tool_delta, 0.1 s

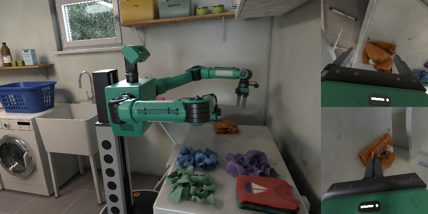R 319 467 1302, 32 78 53, 26 -61 75, 3. L 509 408 1415, -17 98 -13, -5 -14 -99, 110. Base. Camera 551, -2 26 97, 100 6 0

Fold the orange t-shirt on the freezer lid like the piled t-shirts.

R500500500500500500497 L496506502501500501500 B500500500
